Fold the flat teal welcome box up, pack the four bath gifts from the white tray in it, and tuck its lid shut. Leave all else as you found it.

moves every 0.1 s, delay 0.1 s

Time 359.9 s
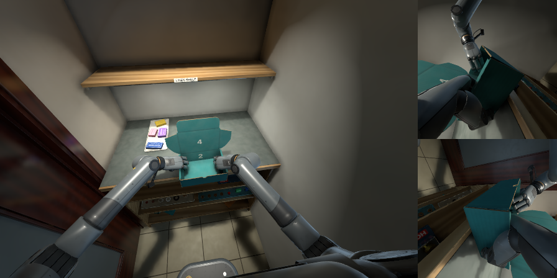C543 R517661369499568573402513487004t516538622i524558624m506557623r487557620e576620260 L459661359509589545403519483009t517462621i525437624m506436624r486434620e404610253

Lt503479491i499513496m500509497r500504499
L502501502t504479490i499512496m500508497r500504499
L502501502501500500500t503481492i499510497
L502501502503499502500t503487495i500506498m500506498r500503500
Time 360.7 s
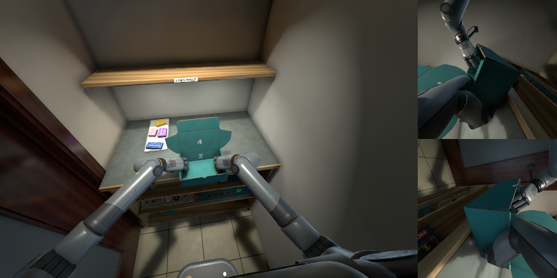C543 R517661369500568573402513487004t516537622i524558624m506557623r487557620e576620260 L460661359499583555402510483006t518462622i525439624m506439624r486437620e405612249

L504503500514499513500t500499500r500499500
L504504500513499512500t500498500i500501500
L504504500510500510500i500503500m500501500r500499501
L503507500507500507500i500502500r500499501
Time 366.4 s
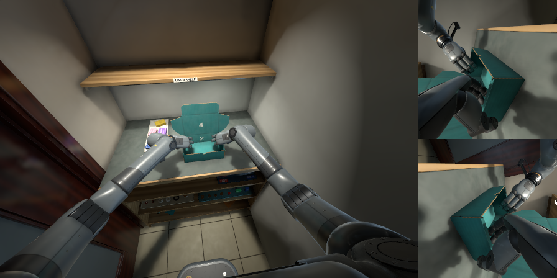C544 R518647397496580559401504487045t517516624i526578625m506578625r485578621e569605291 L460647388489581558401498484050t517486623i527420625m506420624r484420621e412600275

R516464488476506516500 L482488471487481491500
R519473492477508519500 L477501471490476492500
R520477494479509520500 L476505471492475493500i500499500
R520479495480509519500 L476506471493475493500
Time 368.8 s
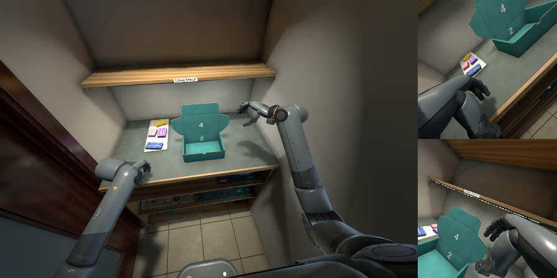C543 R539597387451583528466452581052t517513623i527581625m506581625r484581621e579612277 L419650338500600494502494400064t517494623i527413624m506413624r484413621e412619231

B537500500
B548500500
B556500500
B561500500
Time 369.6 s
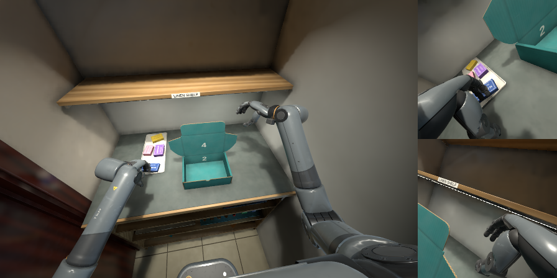C544 R539598386451583528466453581052t517513623i527581625m506581625r484581621e579612276 L420651337500600493502493400064t517494623i527413624m506413624r484413621e412619230

B546500499
B536500500
B524500500
B511500500
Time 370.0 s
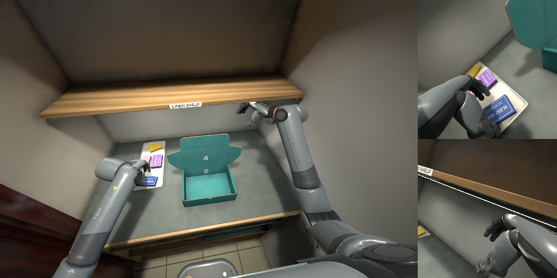C544 R539598386451583528466453582052t517513623i527581625m506581625r484581621e579612275 L420651337500600493502493400064t517494623i527413624m506413624r484413621e412619229

hold
hold
B500500500
Le513505501
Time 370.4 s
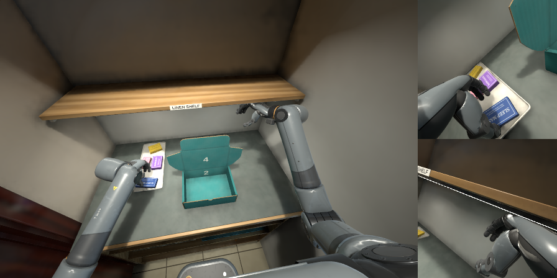C543 R539597387451583528466452581052t517513623i527581625m506581625r484581621e579612277 L419650338500600494502494400064t517494623i527413624m506413624r484413621e412619231

Le523509503
Le521508503
hold
hold
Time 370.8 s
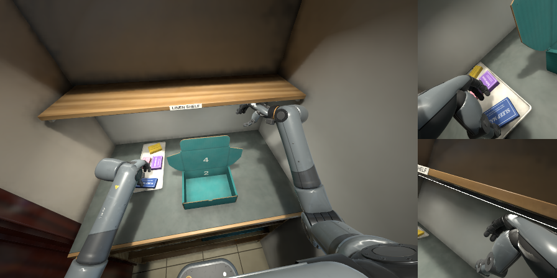C544 R539598386451583528466453581052t517513623i527581625m506581625r484581621e578612276 L419650338501600493502493400064t517494623i527413624m506413624r484413621e419622230

hold
hold
hold
R501500498 L500508500500503500500
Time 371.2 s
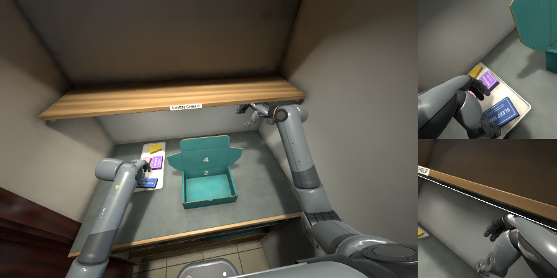C544 R539598386451583528466453581052t517513623i527581625m506581625r484581621e579612276 L420651338500600493502493400064t517494623i527413624m506413624r484413621e419622231

R501500495 L499517499500505500500
R501501493 L498522499500505500500
R500501491 L498523500500503500500t500497500i500502500m500503500r500502500
R501502490 L499517500t500495500i500503500m500501500
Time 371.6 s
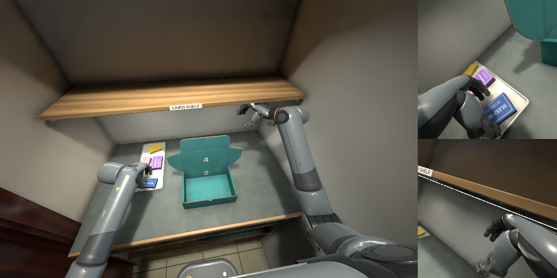C544 R539598384451583528466453581052t517513623i527581625m506581625r484581621e579613274 L419659338500600493496493400064t517493623i527413624m506413624r484413621e419622229

R502502491 L501509499t500497500m500502500
R501502492 L501505499r500504500
R501501494 L500504500t500495500i500503500m500502500r500505500
R500500497 L499503500t500498500r500502500
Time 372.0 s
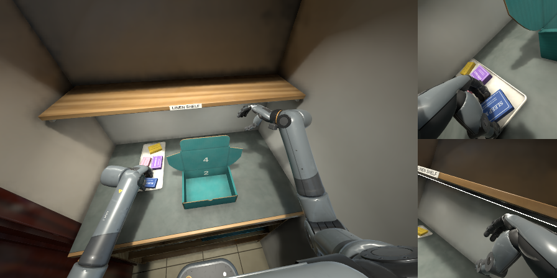C544 R540599380451583528466452581052t517513623i527581625m506581625r484581621e579615271 L419662338500600493496493400058t517490623i527416624m506415624r484417621e419622229

Li500501500m500501500r500502500
L499504500t501493500i500503500m500502500
Lt501488500i500505500m500503500
Lt501489500r500504500
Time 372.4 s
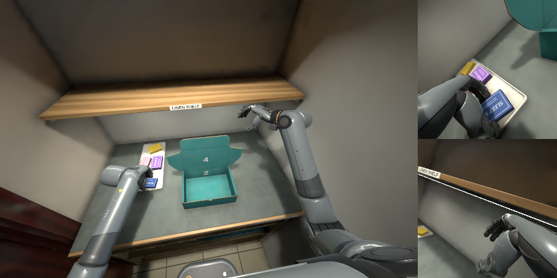C544 R540599380451583528466453581052t517513623i527581625m506581625r484581621e580615270 L419662338500600492496492400055t517490623i527420624m506417624r484419621e419622230

Lt501486499i500505500m500503500r500504500
Lt501486499i500505500m500503500r500505500
Li500506500m500504500r500504500
Li499507499r500502500
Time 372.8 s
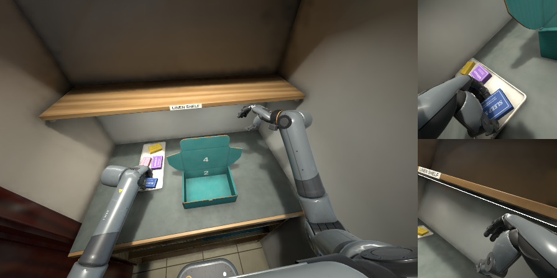C544 R540599380451583528466453581052t517513623i527581625m506581625r484581621e580615270 L419662337500600493496493400047t517485624i526423625m506421624r485423621e419622229

Lt500488499r500502500
hold
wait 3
R500501502
hold
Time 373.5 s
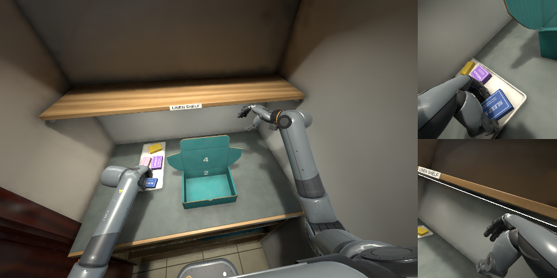C544 R540599380451583528466453581052t517513623i527581625m506581625r484581621e580615271 L419662338500600493496493400046t517485624i526423624m506422624r485423621e419622229

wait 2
L500501500
L500500500
L500499501
L500494501500501500500
L501476499
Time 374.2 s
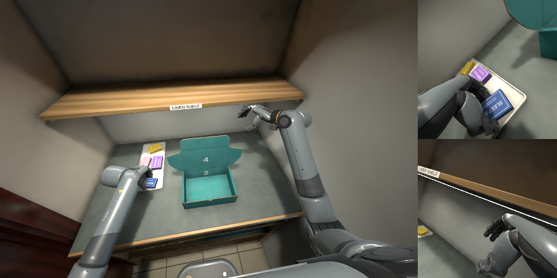C544 R540599380451583528466453581052t517513623i527581625m506581625r484581621e580614270 L419662337500600493496493400046t516484624i526423624m506422624r485423621e419622229

L504460496500503500500
L514459488501512499500
L524468479501520499500
L534478473501525498500
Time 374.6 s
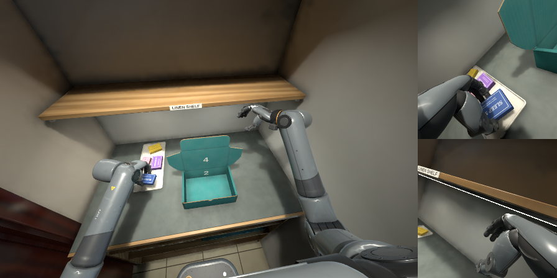C544 R540599380451583528466453581052t517513623i527581625m506581625r484581621e580614270 L423647334499600494484494401046t516484624i526423624m506422625r485422621e415620227

L541485472501527498500
L549491474501527498500
L554495477501527498500
L558498485501526498500e504502507
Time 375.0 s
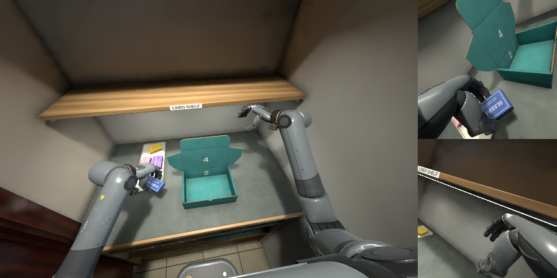C544 R540599380451583528466453581052t517513623i527581625m506581625r484581621e580614271 L442641323500600497447497415046t516484624i526423624m506422625r485422621e413619223

L560499494501525498500t502489498m500502499r500503499
L562500503501523498500
L562501509501522498500
L562502512501522498500
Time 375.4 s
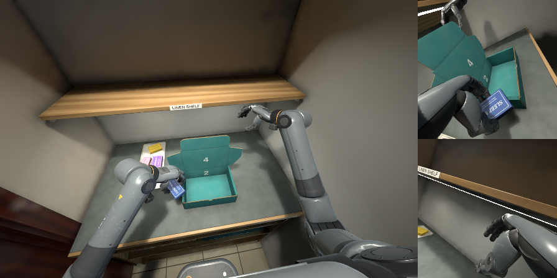C544 R540599380451583528466453581052t517513623i527581625m506581625r484581621e580614271 L468640322501600499421500439046t517484623i526423624m506422624r485423621e416620235

L562501513501522498500e521500543
L562501512501521498500e525497543
L560501511502520499500e526494541
L548501510502517499500
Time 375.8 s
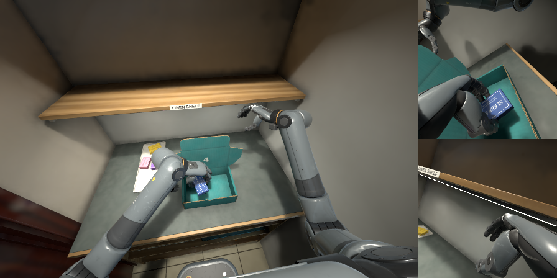C544 R540599380451583528466453581052t517513623i527581625m506581625r484581621e580614270 L494641327502600499405502468046t518484623i526423624m506422624r485423621e425619253

L535500507501512498500
L518500504500506498500
L505500501500502499500t500489499m500501500r500501500
hold
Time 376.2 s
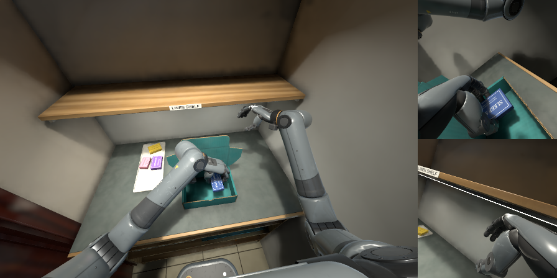C544 R540599380451583528466453581052t517513623i527581625m506581625r484581621e580614270 L507641329503600500402503483046t518484623i526423624m506422624r485423621e430617260

hold
hold
hold
L500500501
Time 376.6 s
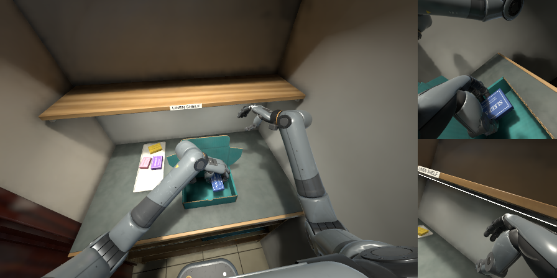C544 R540599380451583528466453581052t517513623i527581625m506581625r484581621e580614270 L507641329504600500402504483046t517484623i526423624m506422624r485423621e430617260

hold
hold
hold
L500509501
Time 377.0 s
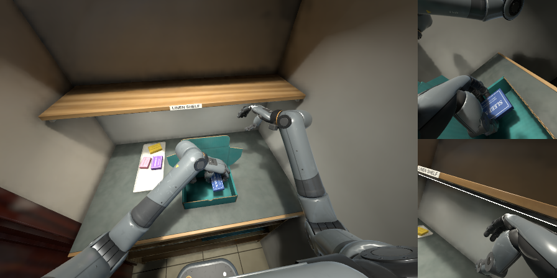C544 R540599380451583528466453581052t517513623i527581625m506581625r484581621e580614270 L507642330504600500402504483046t517484623i526423624m506422624r485423621e430617260

L500520502
L499532502
L499538502e491499499
L499534502e491498501
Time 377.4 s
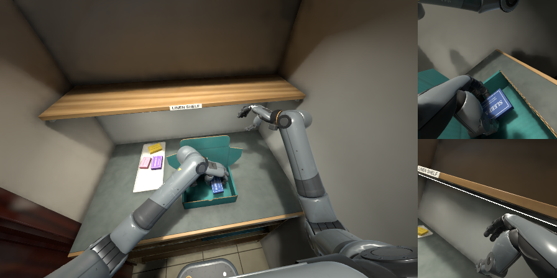C544 R540599380451583528466453581052t517513623i527581625m506581625r484581621e580614270 L507654330503600500402503483046t517484623i526423624m506422624r485423621e429617259

L499526501
L500517500
L501510500t500492499i500505500
L501504500t500497500i500502500m500501500r500501500
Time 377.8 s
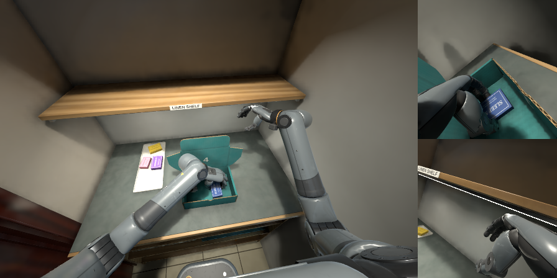C544 R540599380451583528466453581052t517513623i527581625m506581625r484581621e580614271 L507662331504600500402504483046t517484623i526423624m506422624r485423621e428617259

Lt500501500i500499500m500499500r500499500
Lt500501500i500499500m500498500r500498500
Lt500502500i500498500m500497500r500498500
Lt500502500i500498500m500497500r500497500
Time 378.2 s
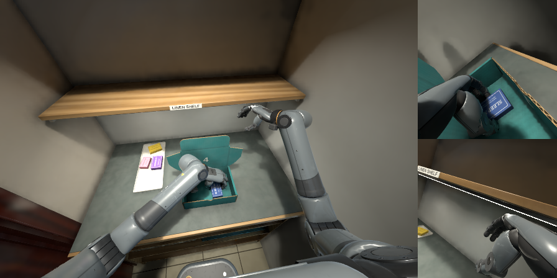C544 R540599380451583528466453581052t517513623i527581625m506581625r484581621e580614270 L507662331504600500402503483049t517486623i526421625m506420624r485421621e428617259

Lt500506500i501494500m500494500r499494500
Lt500506500m500496500
hold
L499500500t500502500
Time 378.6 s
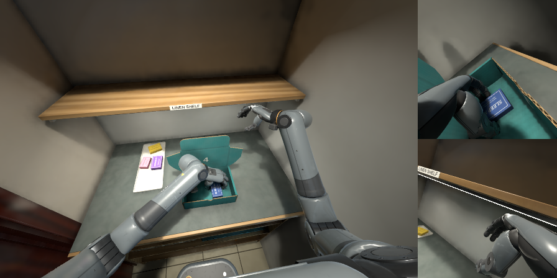C544 R540599380451583528466453581052t517513623i527581625m506581625r484581621e580614271 L507662331504600500402504483059t517491624i527416625m506415624r484415621e428617259

Lr500499500
hold
hold
L500485500
L500468499
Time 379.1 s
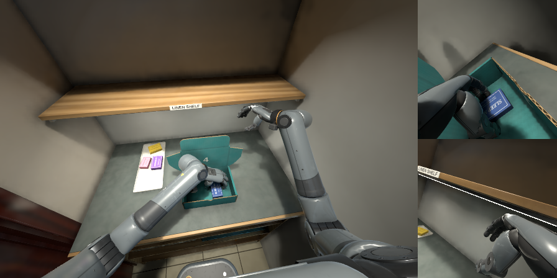C544 R540599380451583528466453581052t517513623i527581625m506581625r484581621e580614270 L507662331504600500402503483061t517492624i527415625m506415624r484414621e428617259

L499451495500499500500
L494445492500496500500t500502500i500497500m500497500r500497500
L476461490500488500500t500504500i500496500m500495500r500496500
L457483489500478500500
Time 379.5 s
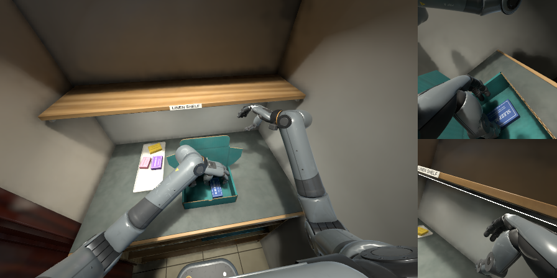C544 R540599380451583528466453581052t517513623i527581625m506581625r484581621e580614270 L505641329504600501403504478063t516493624i527414625m506414624r484413621e423617257

L445497489500473500500e479510451
L442500489500471500500e483508448
L442502489499471501500e486505449
L443502490499471501500e490502451
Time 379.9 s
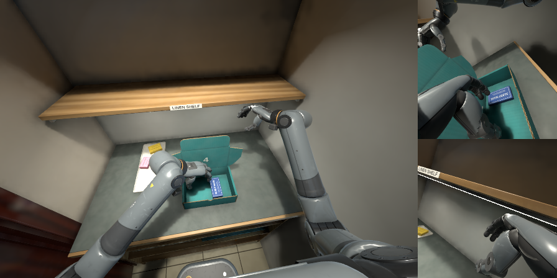C544 R540599380451583528466453581052t517513623i527581625m506581625r484581621e580614271 L482639324504600502419504441069t516496624i527411625m506410624r484411621e416620236

L443502491500471501500e495500453
L443502492500471501500
L445503498500471500500
L448504505500470500500
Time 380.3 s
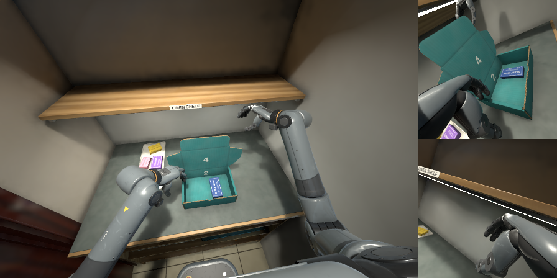C544 R540599380451583528466453581052t517513623i527581625m506581625r484581621e580614271 L457640320502600503451504413069t516496624i527411625m506410624r484411621e415620218

L451504513500470501500
L454504520500470501500
L460505530500473501500
L467505539500477501500
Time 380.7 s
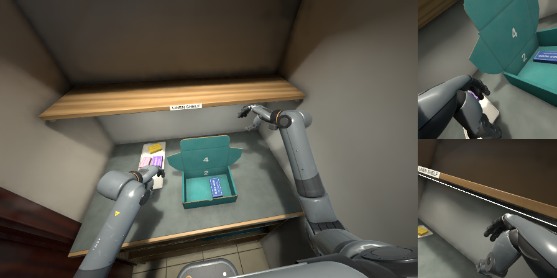C544 R540599380451583528466453581052t517513623i527581625m506581625r484581621e580614271 L436641327501600504493504400069t516496624i527411625m506410624r484411621e420622219

L474505551500481501500
L480505561500485500500
L484505566500487500500
L484505568500487501500
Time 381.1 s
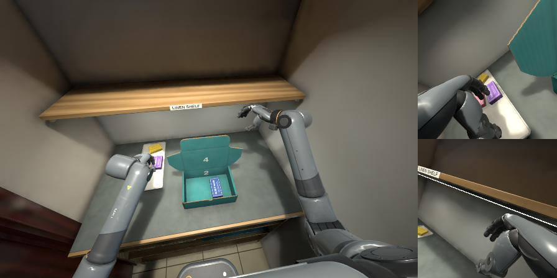C544 R540599380451583528466453581052t517513623i527581625m506581625r484581621e580614271 L425643349500600503519503402069t516496624i527411625m506410624r484411621e423621242

L485505568501487501500
L485504567501487501500
L485506566501487500500
L487508564501488500500e504460560
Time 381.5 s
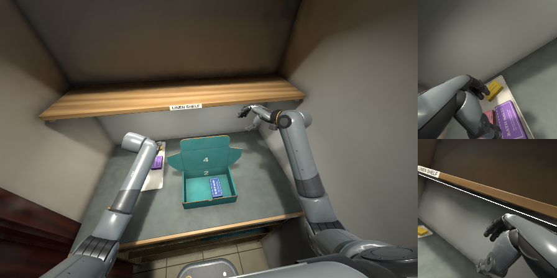C544 R540599380451583528466453581052t517513623i527581625m506581625r484581621e580614270 L418646378499600502538502408069t516496624i527411625m506410624r484411621e426611269

L490509552501490501500e503460549
L492509537501492501500
L496507519
hold
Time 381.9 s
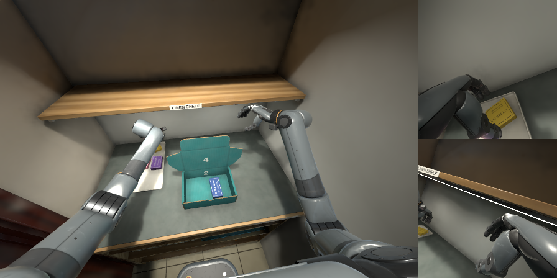C544 R540599380451583528466453581052t517513623i527581625m506581625r484581621e580614270 L414650397499600502550502414069t516496624i527411625m506410624r484411621e429597285

L501501500
hold
L500501501
L500507501
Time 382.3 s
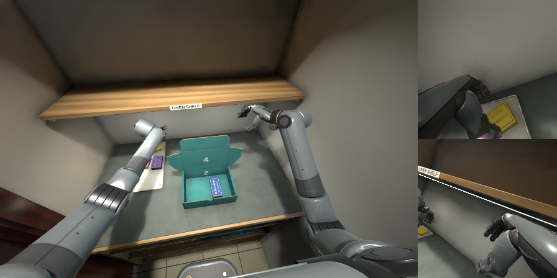C544 R540599380451583528466453581052t517513623i527581625m506581625r484581621e580614271 L414650398499600503550503414069t516496624i527411625m506410624r484411621e429597286

L501515500
L500522499
L500524500t500498500i500502500m500502500r500502500
L499518500t500496500m500501500
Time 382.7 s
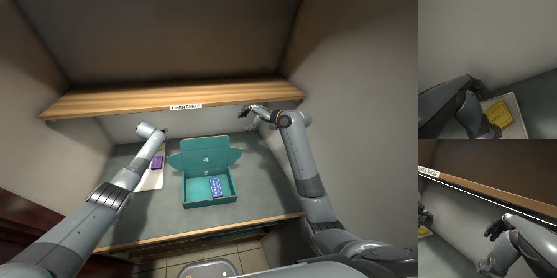C544 R540599380451583528466453581052t517513623i527581625m506581625r484581621e580614271 L414657398499600502550503414069t516496624i527411625m506410624r484411621e431596287

L500510500t500498500i500501500r500501500
L500505500m500501500r500504500
L500504500t500496500i500503500m500502500r500505500
L500503499t501491500i500505500m500503500
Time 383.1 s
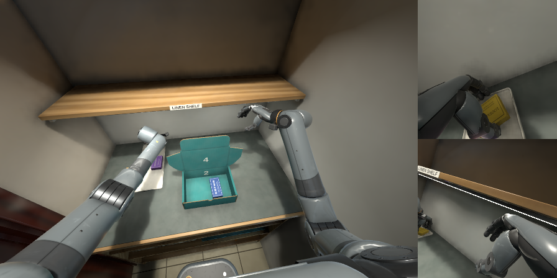C544 R540599380451583528466453581052t517513623i527581625m506581625r484581621e580614270 L414662398499600503550503414065t517494624i527413625m506412624r484414621e432595288

L500503499500499500500t501487500i499508500m500504500
Lt501488500i499508500m500504500
L500503499t500491499i499509500m500505500
Lt499506500i500502500m500502500
